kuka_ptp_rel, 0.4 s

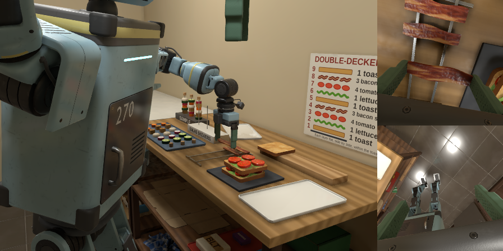R joints -11 142 48 102 -41 92 -135, 359 -240 467, 0 0 -100, 0 -100 0, 110. L joints 102 101 -113 123 78 -72 65, 257 492 73, 1 0 -100, 65 -76 0, 101. Torso joints 509. Base. Camera 403 -729 457, -23 94 -25, 97 23 0

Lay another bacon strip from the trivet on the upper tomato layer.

R: PTP_REL {A1 0.10, A2 -0.06, A3 0.01, A4 0.14, A5 0.02, A6 0.00, A7 0.08}
L: PTP_REL {A1 0.19, A2 -10.20, A3 4.64, A4 6.67, A5 1.57, A6 -4.79, A7 15.67}
L: GRIP(99.7)
